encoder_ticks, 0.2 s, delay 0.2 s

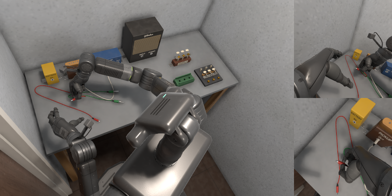R joints 53 26 -46 83 63 -89 62, 500 -89 884, -48 49 -73, 80 -10 -60, 0, tips 18 36 106, 19 55 108, 7 45 62, -10 43 56, -22 42 51. L joints 5 6 -33 134 -15 -68 73, 424 15 976, 48 -63 -60, -87 -44 -23, 96, tips 15 12 123, 21 -106 124, 4 -106 125, -13 -107 122, -28 -104 102. Torso joints 309. Base. Camera 13 231 1854, 20 -50 -85, -79 -59 16
2654,2346,1520,2992,2769,1032,2750,0,18,36,106,19,55,108,7,45,62,-10,43,56,-22,42,51,2106,2115,1674,3578,1872,1278,2880,96,15,12,123,21,-106,124,4,-106,125,-13,-107,122,-28,-104,102,309,0,0,2048

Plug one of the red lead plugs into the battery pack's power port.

2641,2309,1551,2977,2692,1020,3061,0,19,43,102,21,47,104,7,45,62,-11,43,55,-21,41,51,2106,2115,1674,3578,1872,1278,2880,96,15,12,123,21,-106,124,4,-106,125,-13,-107,122,-28,-104,102,309,0,0,2048
